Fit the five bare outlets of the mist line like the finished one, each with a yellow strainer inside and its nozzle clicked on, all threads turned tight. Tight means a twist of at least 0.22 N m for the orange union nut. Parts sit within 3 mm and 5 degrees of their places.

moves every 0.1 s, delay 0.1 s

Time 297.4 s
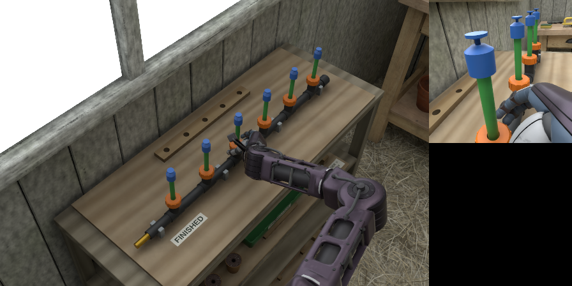C547 R521744474445570545564500577051t512507604i520571605m506571605r492535553l482534548e576695391

R514492487500499500500l500500501
R520487481499494500500
R521485478499487500500r500499501
R515485478500482500500l501499501
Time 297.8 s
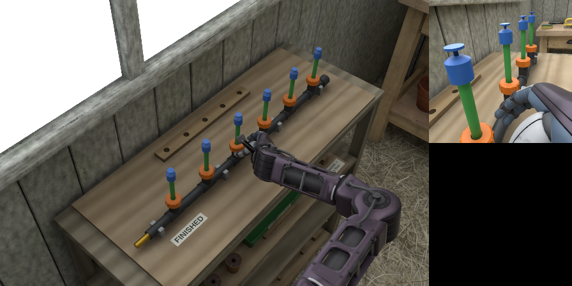C547 R527740468442571540558501582051t512507604i520571605m506571605r492534555l482534549e585698383

R507485477501480500500
R497488478500480500500
R487493479500479500500
R478499482500479500500
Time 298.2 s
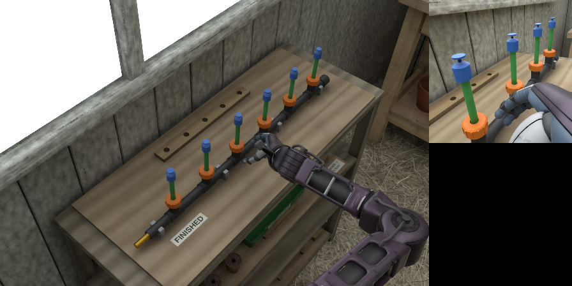C547 R527736459433571524534500594051t512507604i520571605m506571605r492534555l482533550e592699375

R474504486500479500500
R473507490500480500500
R472509493500480500500
R473511494500481500500
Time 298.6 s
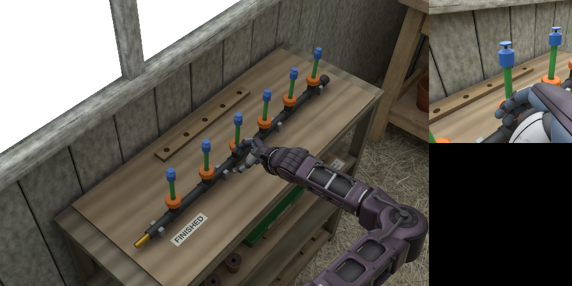C547 R517738454429571505507500600051t512507604i520571605m506571605r492534555l482533550e590697378

R474513495500483500500
R481512497500488500500
R490506498
hold
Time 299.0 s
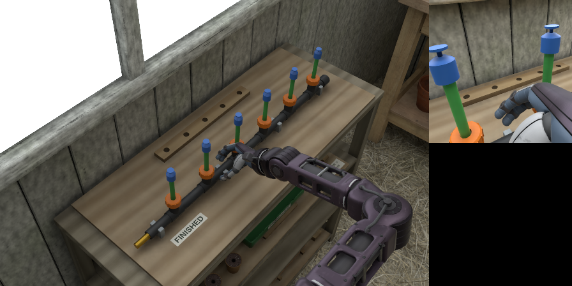C547 R509742453429570493490500599051t512507604i520571605m506571605r492534555l482533550e585696383

hold
hold
hold
hold
R490502499t500506500i500494500m500495500
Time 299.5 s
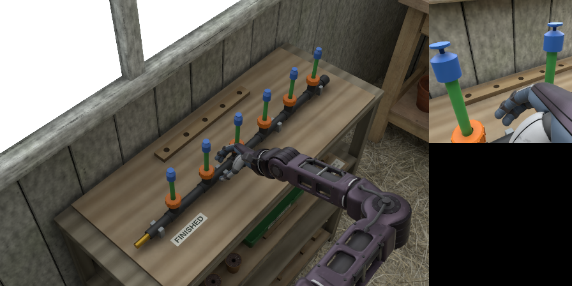C547 R510742453429570493490500599051t512507604i520571605m506571605r492534555l482533550e586696383

R481504498501500499500
R476505497t500506500m500495500
R479503498t500505500i500495500m500495500
R486502498i500495500m500495500
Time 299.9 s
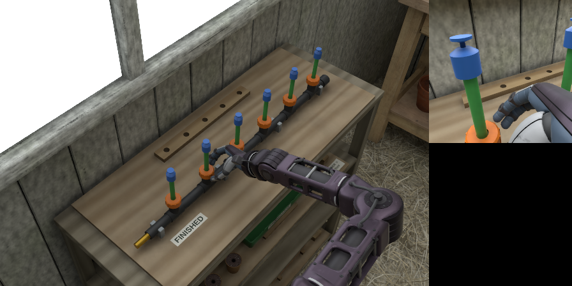C547 R502744452430571493490500599038t512514604i520565605m506565605r492534555l482533550e582696386

Rt500504500m500495500
Rt501499500i500501500m500495500
Rt501504500i500498500m500498500
Rt501515498i500493499m499493498r500501498l500501499
Rt502527493i499487497m499488495r500500497l500500498
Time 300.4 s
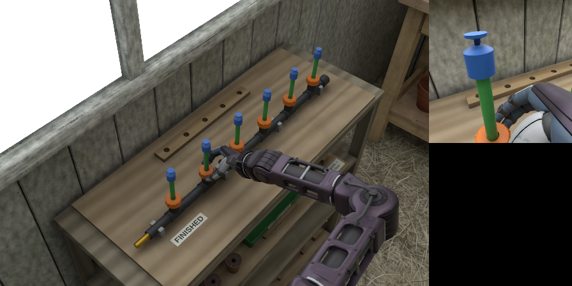C547 R501744452430571493490500599035t512514604i520562605m506562606r492534555l482533550e581696387

R499500498500506500500t503529491i499486497m499486495
R500500497499513500500t503530490i498485496m500484494r500500498l501500498
R500500497500518500500r500500498l501501498
R500500497500521500500t504528491i498484496r500500498
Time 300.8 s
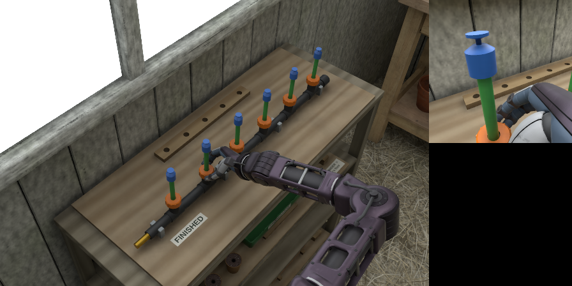C547 R501744452430571500500500600032t511518604i520561605m506562605r492534552l483533547e582696386

R499500497500522500500r500500498l500500498
R499500498500521500500
R498500499501514500500t507527491m498482493r500500498l500500498
hold
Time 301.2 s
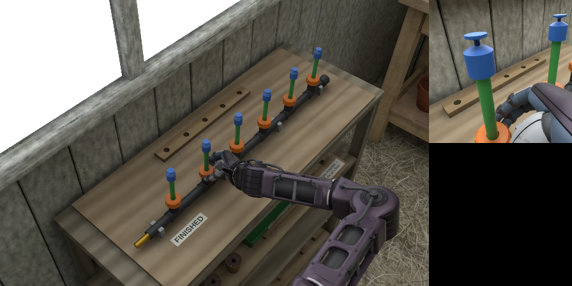C547 R501744451432571518526500597030t508518604i521561605m506562606r492534550l482533545e580696387

Rt510527491r500501498
hold
Rt511527491l500501499
Rt506514497i498492498m500491497
Rt499500500i500499500m500499500r500499501l500500501
Rt500498500i500502500m500502500l500499501
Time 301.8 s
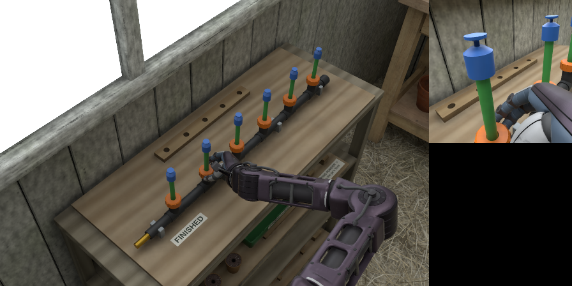C547 R501744452432571520528500596032t507517603i521561606m505561606r492534548l482534543e580696387

Rt500496500i500504500m500504500
Rt502493500i500508499m500508499r500500501l500500501
R499500499t504493501i499506500r500500502l500500502
Rt505496501m500504500r499501504
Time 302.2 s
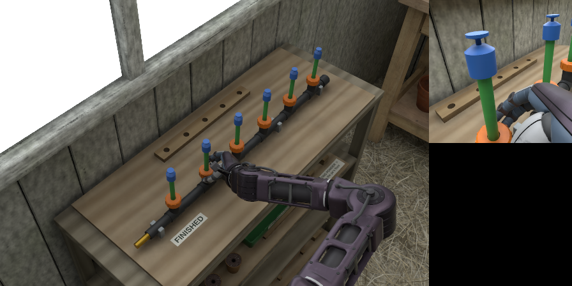C547 R501744452433571521529500596045t509510604i521568605m505569605r492534550l482534545e580696388

Rr499500503
Rt502501500m500499500r500500503l500500501
Rt501501500l500500501
R499500500500497500500r500500502l500500501
R500500500500491500500l500500501
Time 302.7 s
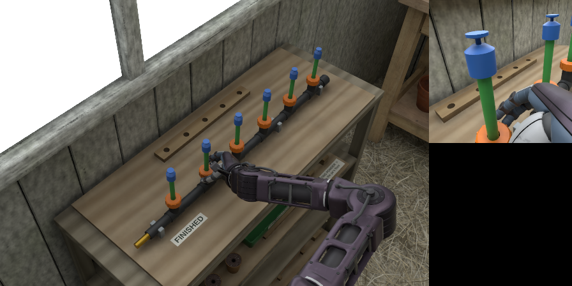C547 R501744452432571520528500596047t512510604i520569606m505569605r492534554l482533547e580696388

R500500501500486500500r500500501l500500501
R500500501500484500500r500500501l500500501
R500499501500487500500l500500501
R500499500500492500500l501499502
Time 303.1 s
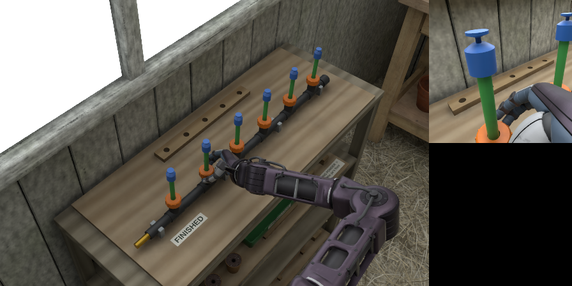C547 R501745452430571507509500600047t512510604i520569606m505569605r492534555l482533548e581696386

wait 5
R500500499
hold
hold
Rt500505500i500495500m500495500
R499500499500501501500
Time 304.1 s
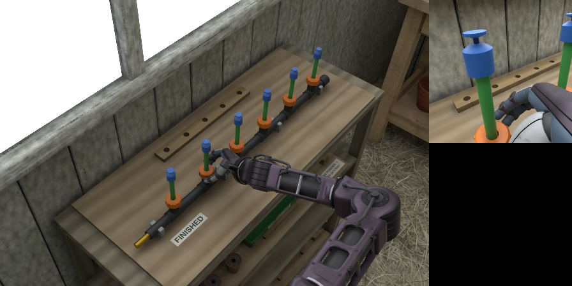C547 R501745452430571505507500600046t512510604i520569606m505569605r492534556l482532550e582696386

Rt500505500i500495500m500495500
Rt500504500i500494500m500495500
Rt500504500i500494500m500495500
Rt500499500i500494500m500499500
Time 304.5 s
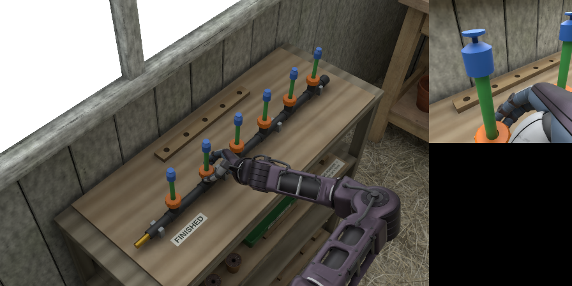C547 R501745452429570505508500600036t512515604i520562606m505563605r492534556l482532550e582696386

R499499499t501506499i499497499m500497499
R499499498500501500500t501518497i499492498m500492498r500500498l500501498
R499500497500507499500t503529492i498487496m499487495l500500498
R499500497500514500500t503529491i499485496m499486495r500500497
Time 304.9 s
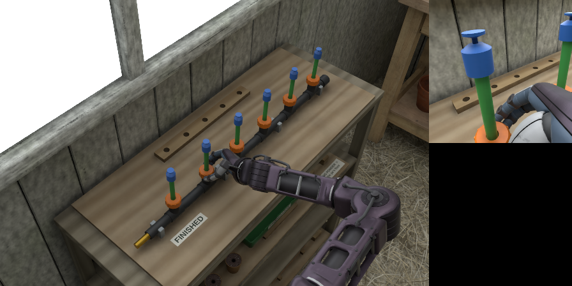C547 R501745452430571507511500599032t512517604i520561605m505562605r492534554l482533548e582696386

R499500497500518500500t503529490i498483495m499484494l501500498
R499500498500520500500r500500498
R499500498500521500500t506528491r500500498l501501498
R499500498500520500500t508528491r500500498l500500498
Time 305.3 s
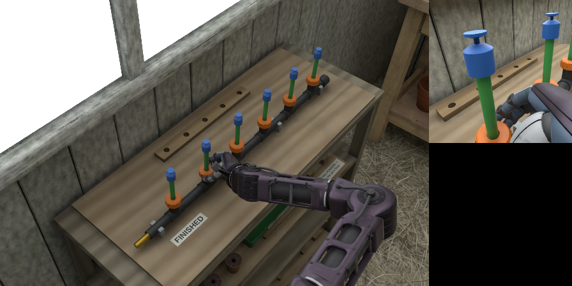C547 R501744451433570524535501594031t508518603i521561605m505562605r492534552l483533546e579696388

R499500499501513500500
Rt510528491r500500498l500500498
hold
hold
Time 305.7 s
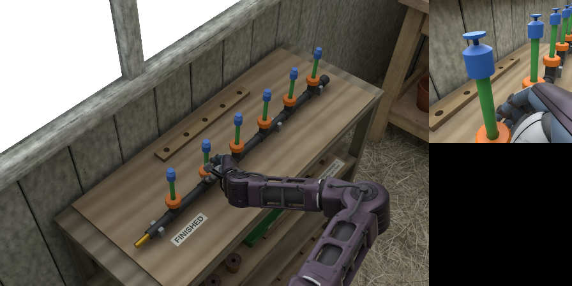C547 R501744451436570531544500590031t507518603i521561605m505562605r492533550l482533544e577696390

R499501499500509499500t512528491i497482495r500501498l500501499
R499500499500516499500
R498500499501514500500
hold
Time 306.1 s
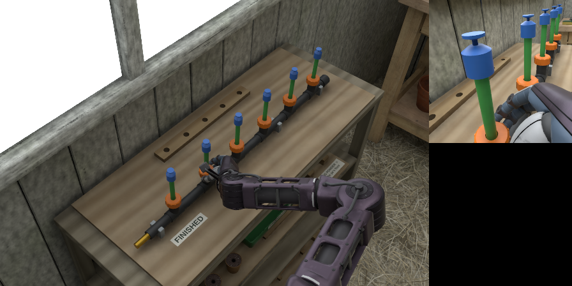C547 R502744451441571539556500583030t509518604i520561606m504559605r492534548l482534543e575696391

Rt512529490m500487495r499501499l500501499
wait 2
Rt507515497i499491498m500493498
Rt499500500i500499500m500499500r501499501l500499501
Rt500498500i500502500m500502500
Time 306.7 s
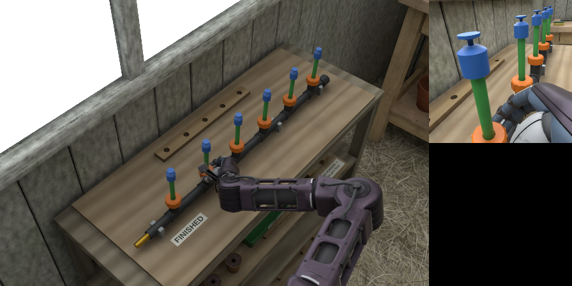C547 R502744451442570541557500582031t508517604i520561606m505559605r491535547l482535543e574696392

Rt500496500i500504500m500504500
Rt503491500i500510499m500511500r500500501l500500501
Rt505491500m500512500r500500502l501499503
R499500499t504494501i500505500m501508500r499500504l500499502
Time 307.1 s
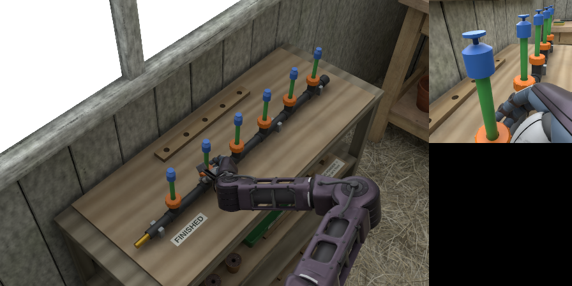C547 R501745452442570541557500582048t510509604i520570605m505569605r492534549l482534544e573696392

Rt502499500m501502500l501499505
hold
Rt501502500r500500502
R505497495
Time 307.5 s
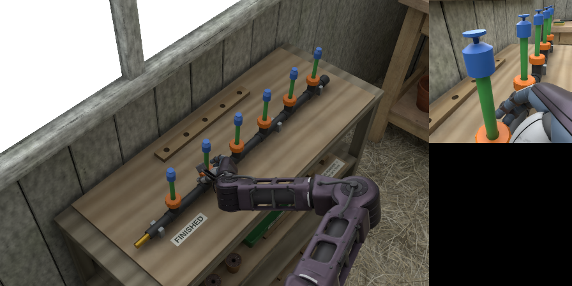C547 R501745451442570541557500582051t512508604i520571606m505571605r491534553l482533549e574696392

R515492488r500500502l500500501
R526491489500496500500
R533495498499489500500r500500502l500500501
R538499509499483500500
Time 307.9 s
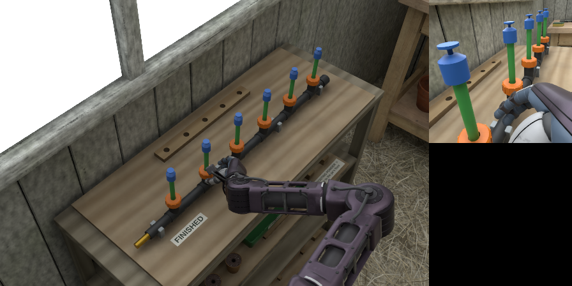C547 R509742449440571537552500585050t513508604i520571606m506571605r491534555l482533550e583696385

R540500516500480500500
R539499518500480500500
R536498517500481500500
R531497516500483500500
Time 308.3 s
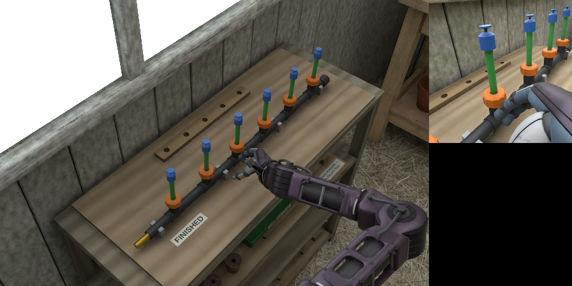C547 R525743455432571519528501596050t513508604i520571606m506571605r492534555l482533550e592694376

R524497513501487500500
R518497511501490500500
R516498509501492499500
R515498509501493499500
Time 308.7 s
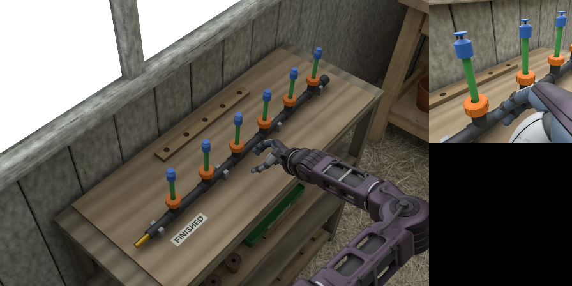C547 R534742460430571509514500599050t513508604i520571606m506571605r492534555l482533550e591689376

R515500508500492500500
R516502510500490500500
R515503510500490500500
R508501506501493500500
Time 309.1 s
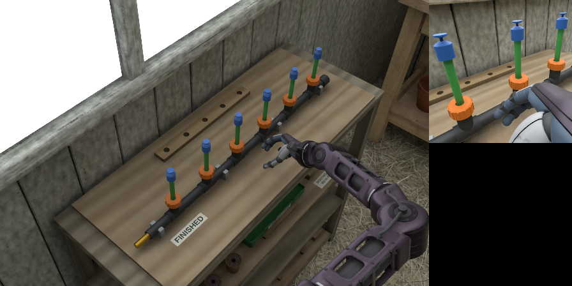C547 R541742464429571501502500600050t513508604i520571606m506571605r492534555l482533550e591696378

hold
hold
hold
hold
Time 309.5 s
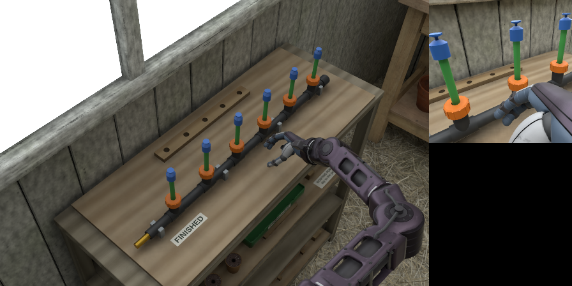C547 R541742464429571500500500600050t513508604i520571606m506571605r492534555l482533550e590696378

B500495500
B500484500
B501470500
B501460499
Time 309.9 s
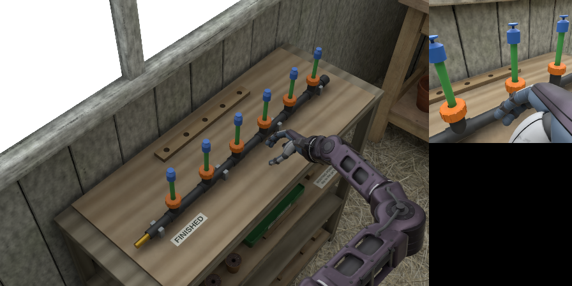C547 R544742468430571500500499600050t513508604i520571606m506571605r492534555l482533550e594696383

B501454499
B501453499
B501458499
B500468499
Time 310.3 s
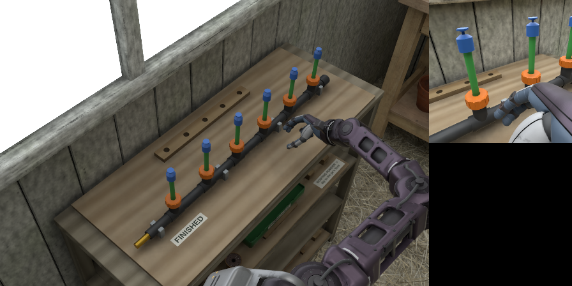C547 R558743484429571500500500600050t513508604i520571606m506571605r492534555l482533550e606696397

B500480500
hold
hold
hold
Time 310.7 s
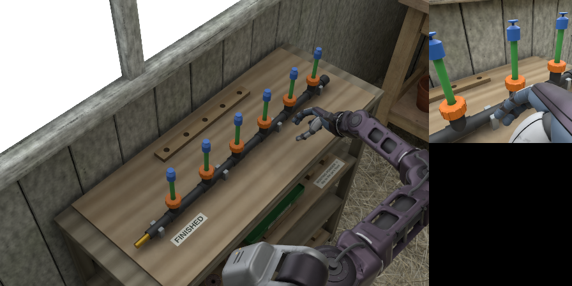C547 R561742487429571500500500600050t513508604i520571606m506571605r492534555l482533550e610696400

hold
hold
hold
hold
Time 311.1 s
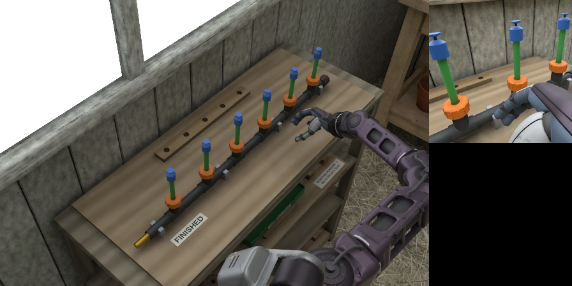C547 R561743487429571500500500600050t513508604i520571606m506571605r492534555l482533550e610696400

hold
R492495505
R485493513
R477494520
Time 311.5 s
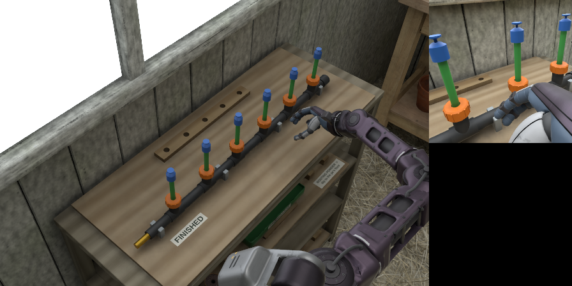C547 R559741489429571500500500600050t513508604i520571606m506571605r492534555l482533550e608696403

R474498522
R476502518
R481504512
R489503505
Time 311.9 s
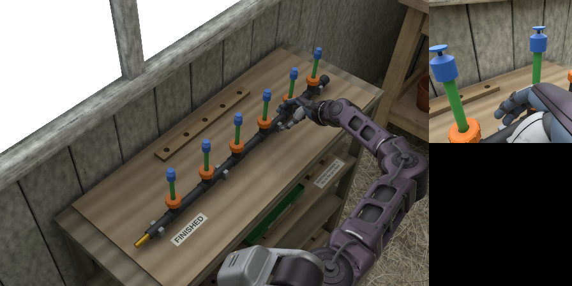C547 R550742496429571500500500600050t513508604i520571606m506571605r492534555l482533550e600696410

hold
hold
hold
hold
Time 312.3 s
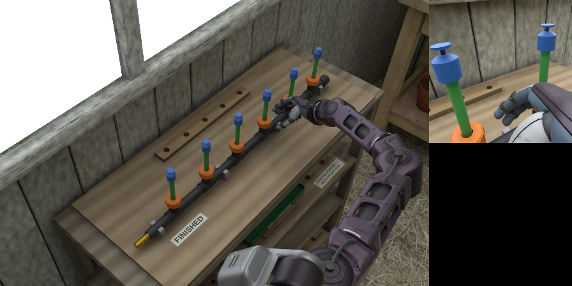C547 R549742497429571500500500600050t513508604i520571606m506571605r492534555l482533550e599696411

hold
R499499498
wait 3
R490501499t500506500i500496499m500495500
R481503499
R476504499499500500500i500495500m500495500
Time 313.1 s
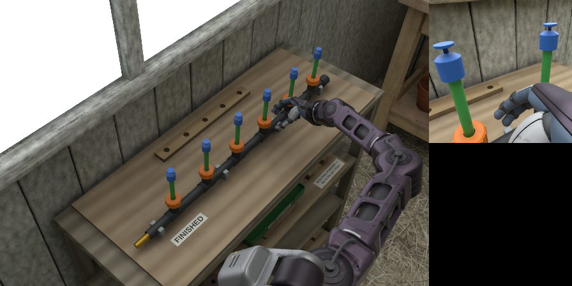C547 R546743497429571500500500600043t513512604i520568605m505568605r492534555l482533550e598696412

R479504500t500504500i500495500m500495500
R487502499t500504500m500495500
Ri500495500m500495500
Rt500499500i500496500m500495500
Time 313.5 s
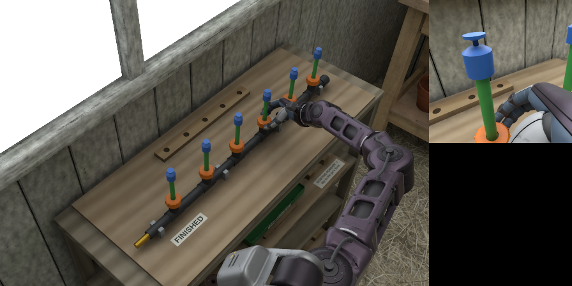C547 R541744497429571500500501600035t513515604i520563605m505563605r492534555l482533550e595696413

Rt500504500i500499500m500498500
Rt501516497i499494499m500493498r500500498l500500498
R499499498500501500500t502527493i499489498m499489496
R499500498500506500500t503529491i499486497m499486495r500500497l501500498
R499500498500511500500t503530490i499485496m499484494l501500498
